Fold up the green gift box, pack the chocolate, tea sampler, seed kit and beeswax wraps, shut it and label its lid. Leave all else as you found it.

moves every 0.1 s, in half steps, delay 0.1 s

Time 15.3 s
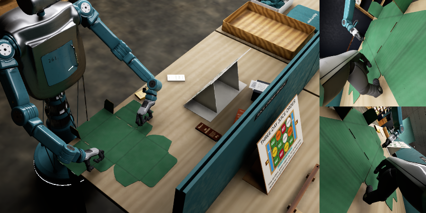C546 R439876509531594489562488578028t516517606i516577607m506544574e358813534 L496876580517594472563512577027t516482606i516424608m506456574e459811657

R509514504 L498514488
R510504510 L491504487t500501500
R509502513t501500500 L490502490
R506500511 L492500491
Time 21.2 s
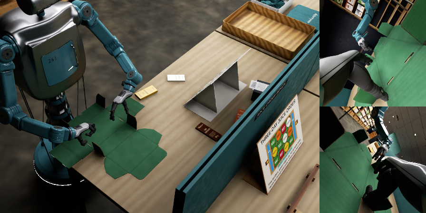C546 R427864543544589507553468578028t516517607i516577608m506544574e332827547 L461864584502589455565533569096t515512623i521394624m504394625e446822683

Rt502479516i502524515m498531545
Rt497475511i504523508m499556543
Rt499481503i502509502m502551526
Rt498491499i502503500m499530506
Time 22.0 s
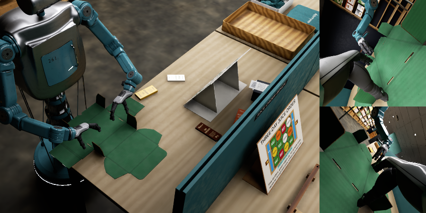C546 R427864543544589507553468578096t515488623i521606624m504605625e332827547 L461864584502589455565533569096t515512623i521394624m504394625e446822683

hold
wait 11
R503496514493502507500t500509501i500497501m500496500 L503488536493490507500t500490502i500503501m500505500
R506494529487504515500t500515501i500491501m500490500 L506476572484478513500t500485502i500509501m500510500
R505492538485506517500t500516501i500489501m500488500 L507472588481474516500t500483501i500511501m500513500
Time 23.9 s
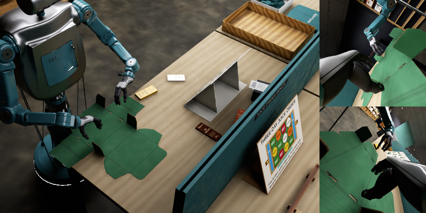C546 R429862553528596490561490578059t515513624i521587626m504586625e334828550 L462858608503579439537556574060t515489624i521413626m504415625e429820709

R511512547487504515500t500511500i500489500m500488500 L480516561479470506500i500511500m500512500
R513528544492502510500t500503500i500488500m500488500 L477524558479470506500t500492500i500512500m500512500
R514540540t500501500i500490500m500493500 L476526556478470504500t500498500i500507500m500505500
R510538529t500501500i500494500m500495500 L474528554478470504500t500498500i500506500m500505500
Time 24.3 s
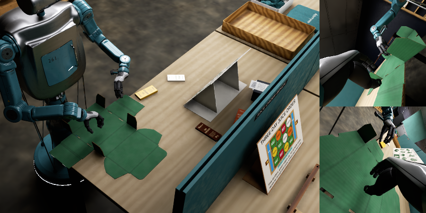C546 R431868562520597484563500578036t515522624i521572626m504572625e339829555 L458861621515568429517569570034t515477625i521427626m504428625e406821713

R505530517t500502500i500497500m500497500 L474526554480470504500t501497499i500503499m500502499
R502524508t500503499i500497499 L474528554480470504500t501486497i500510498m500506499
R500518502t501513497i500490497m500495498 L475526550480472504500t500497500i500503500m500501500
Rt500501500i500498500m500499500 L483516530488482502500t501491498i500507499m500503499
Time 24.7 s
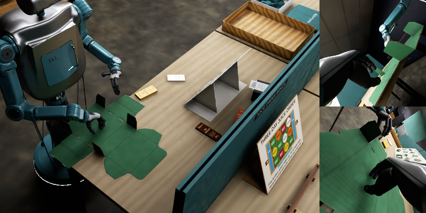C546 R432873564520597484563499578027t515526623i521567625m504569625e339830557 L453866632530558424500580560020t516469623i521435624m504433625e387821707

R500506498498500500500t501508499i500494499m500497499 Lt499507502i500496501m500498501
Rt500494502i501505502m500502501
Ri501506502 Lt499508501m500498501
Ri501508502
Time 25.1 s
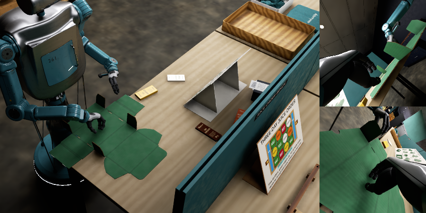C546 R432873565521596484563499578025t516527624i521565625m504569625e339830557 L452867634532557424498581559028t515474625i521431625m504431625e385821706

R498506498i500508501
Ri500509501
hold
Ri501509502 L502500500
Ri501509502
Ri501509502
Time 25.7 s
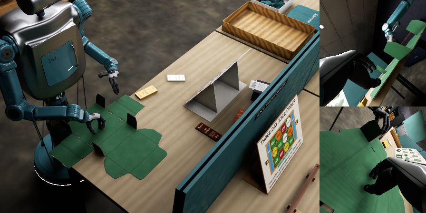C546 R432873564521596484563499578030t515524625i521568625m504569625e339830557 L452867633532557424498580559030t515476624i521431625m504431625e385821706

Ri501510502 L502500500
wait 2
L509532492e520512488
Ri500510502 L521556484
L535542473
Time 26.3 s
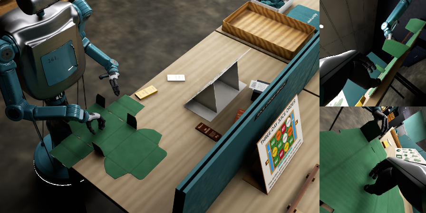C546 R432873564521596484563499578030t515524625i521569625m504569625e339830557 L455873632532556424498581559030t515476624i521431625m504431625e390824703

L540508464502502502500
L527466470511508502500
Ri501508501 L508434480521516502500e523472565
L495430483527522501500
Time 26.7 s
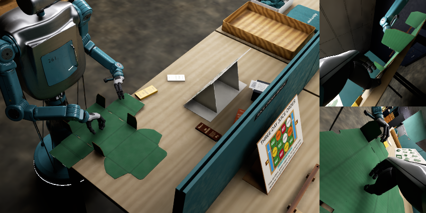C546 R432873564521596484563499578031t515524625i521571626m504569625e339830557 L460868626526563427501576565031t515477624i521431625m504431625e396823707

L492440479527524501500t500499500
Ri501506500 L489448476527524503500
L487452474527524503500t500498500
Ri501505500 L484458471526524499500t500497500
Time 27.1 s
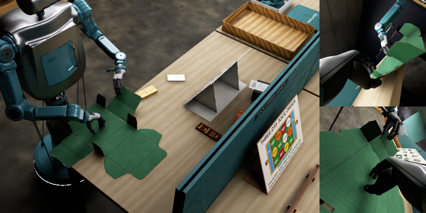C546 R432873564521596484563499578032t515524625i521572626m504569625e339830557 L457857621514577438514560579032t515478624i521431625m504431625e412814721

Ri501504501 L481464467526524497500t500496500
Ri501503501 L477466466526524497500
L475468466526524497500
Ri502503501 L472472461527522495500t500497500
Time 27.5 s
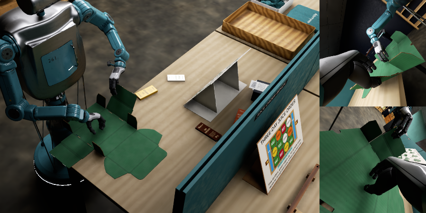C546 R432873564521596484563499578032t515524625i521571626m504569625e339830557 L451850614506588453531543585030t515476625i521431625m504431625e434807723

Ri502502501 L469478457527520493500
L464484454527520493500
L460486451527522491500t500497499
Ri501502500 L457492445526522489500
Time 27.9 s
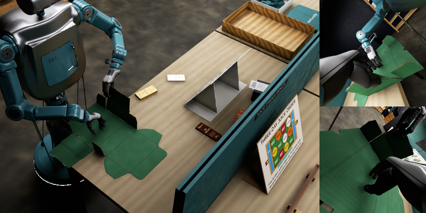C546 R433873564521596484563499577031t515524625i522571626m504569625e339830557 L444846605507595471547523585030t515475625i521431625m504431625e444812709

Ri501501500 L454496452524522487500
Ri500501500 L465498509518516490500
R493502497 L480500563513510491500
R476472482500500502500 L496504542509510492500t500499500
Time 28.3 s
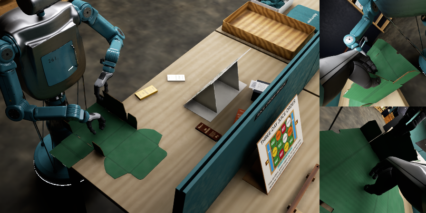C546 R432873564521596484563499578032t515524625i521572626m504569625e339830557 L437846607512598484558506581028t515474624i521431625m504431625e447814702

R460442463502502498500i500499500 L511506482507510493500t501500500
R449444447510506490500i500498500e438494476 L514512448505508493500t500502500
R444462442519510482500e422492485 L512516447503506495500
R444478446522512475500i500498500 L511518451499502496500
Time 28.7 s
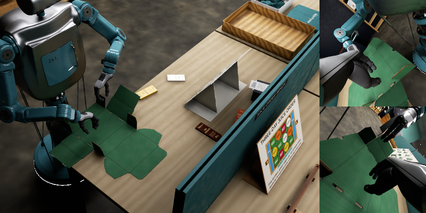C546 R422862555527596490566489574031t515524625i522570626m504569625e326828552 L439849600516598487563500578029t515475624i521431625m504431625e450817693

R447488447522512475500 L509520451
R449494447522512475500 L509522451498500498500
R451494447522512475500 L509522451497500496500
R449494449522514475500e447492519 L507522452
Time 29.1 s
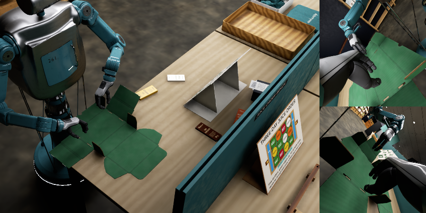C546 R411860544545590502568465565031t515524625i522569626m504569625e310825552 L441853589518597485563500578030t515475624i521431625m504431625e449820683

R448496453522514475500e457496529 L509524451497500496500
R448500465519516474500 L506530456
R449506478517520474500 L503536463
R448512494514526477500 L500542471
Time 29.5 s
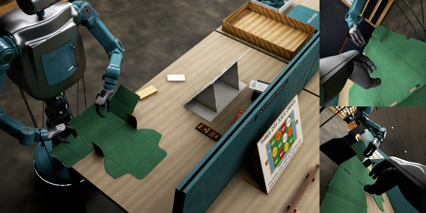C546 R401859536562578508566443549031t515524625i522569626m504569625e302825560 L442860580519597485563500578030t515475624i521431625m504431625e447822674

R446516507510528480500 L498548478498500498500
R448520514509528482500 L495548485
R449522518509528482500 L494544489
R449522518509530482500e485492578 L497534495
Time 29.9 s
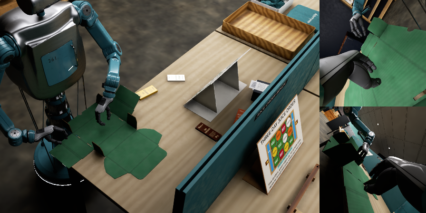C546 R390862538573568499565430530031t515524625i522569626m504569625e296824579 L442870576520597484563500578030t515475624i521431625m504431625e444824671

R449522518509530482500e485486568 L500520498
R449522518508530480500e489486559 L500514500
R453520518507526482500e496488552 L500512500
R471514510504516489500e500494531 L500508500
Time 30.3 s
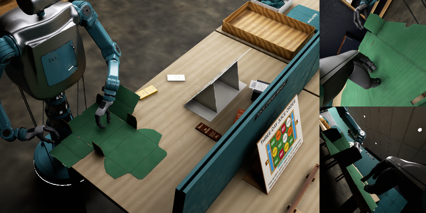C546 R379866541581558486559420512031t515524625i522569626m504569625e294821592 L441873575520597483563501578029t515475624i521432625m504431625e443824671

hold
hold
Li500498501
hold
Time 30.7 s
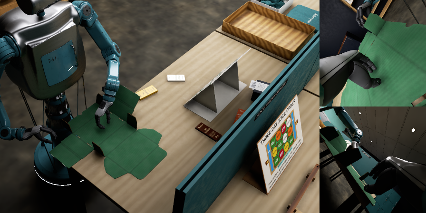C546 R378867542581556484558419510031t515524625i522569626m504569625e294821593 L441873575520597483563501578029t515475624i521432625m504431625e443824671

R500500500 Li500497501
R502504500
R509530494
R520552488 Li501496501
R536540477
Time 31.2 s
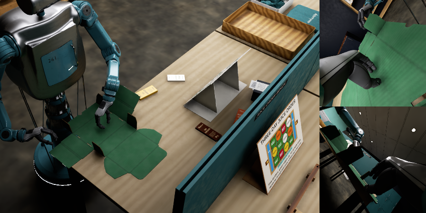C546 R380873540581556484558419510031t515524625i522569626m504569625e298824591 L441873575520597483563501578029t515475624i521432625m504431625e443824671

R545508469501500504500e520514466
R535466479498492513500e472490463 Li500495501
R520434496498482521500e437470460
R514430507497478525500e431464449
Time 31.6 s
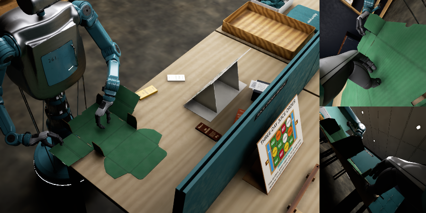C546 R387868537577563489564424515031t516523625i522569626m504569625e294823583 L441873575520597483563501578029t515475624i521432625m504431625e443824671

R519440513495476527500t499501499e441462430
R522448516495476527500e452460412
R522452518497476525500t499502499
R525458522495476525500t499503500
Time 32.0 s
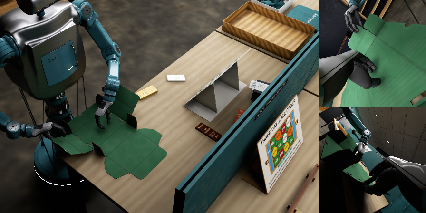C546 R390857541564577499574439530032t515523624i522569626m504569625e284814565 L441873575520597483563501578030t515475624i521431625m504431625e443824671

R527464525493476526500
R530466529491476524500 Li501496500
R531468531491478524500t500504499
R531472535489478527500
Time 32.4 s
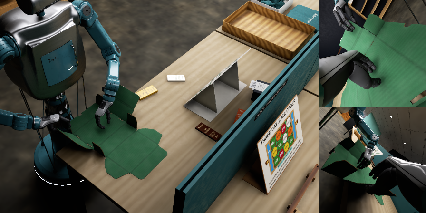C546 R396850547548588503577457547031t515523625i522569626m504569625e286807543 L442873575520596483563501578030t515475624i521430625m504431625e443824671

R534478540487478525500 Li501497501
R540482545487480525500
R540486549485480525500
R543492555484478524500 Li501497501
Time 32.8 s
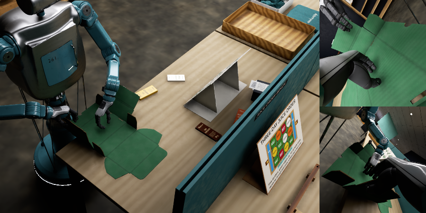C546 R403846556530596499575478563030t515525624i522569626m504569625e302813536 L442873575520596483563501578030t515475624i521430625m504431625e443824671

R535496554484478520500t501502500
R484498532485484515500
R430500508490490510500 L503500504504500501500i501497501
R435506501493494505500t501501500 L517474513507500505500
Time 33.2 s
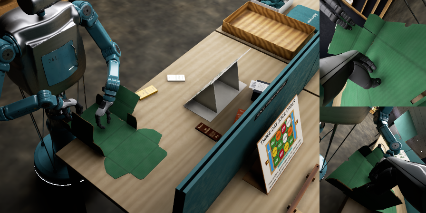C546 R400846563519598491568494573028t515526624i522569626m504569625e308814534 L442873576519597484563501578030t515475624i522429626m504431625e444824671

R470512502494496501500t500499500 L535446522510500510500
R491514506494496499500 L559446531513500514500i499502500
R491514506493496497500t500498500 L573462537514500518500i499503499
R489514506493496497500 L575472540516500519500
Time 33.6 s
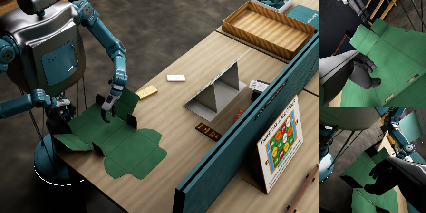C546 R395849564519597487566497575029t515525624i522569626m504569625e304812534 L453863582510599492563500578030t515475624i521429626m504431625e452818672

R489514506494496499500 L576476536516500519500
R491516506494496499500 L572484514518500521500
R493514505495496497500 L560492492519500523500
R495508503498498498500 L534496487511500514500
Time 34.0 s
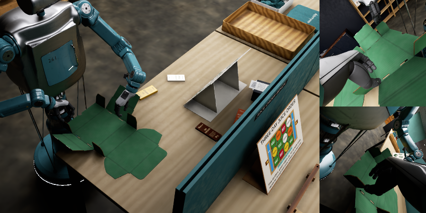C546 R393852565521596483563500577030t515524624i522569626m504569625e301812535 L467859586494600505563500577030t515475624i521431625m504431625e460811665

hold
L500502502502500500500
hold
hold
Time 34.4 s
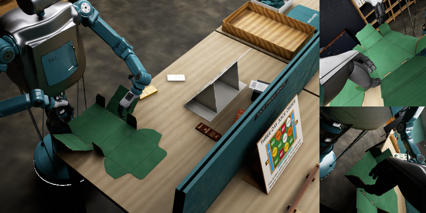C546 R393852565521596483563500577030t515524624i522569626m504569625e301812535 L468859586491599507563500577030t515475624i521431625m504431625e461810663

hold
R504516497495500493500t500502500i500496500m500497500 L512502489502500502500t500498500i500502500m500503500
R505532495489500488500t500504500i500494500m500495500 L524506479505500505500t500496500i500504500m500505500
R507538493489500486500i500494499 L529508474505500507500i500504500m500505500
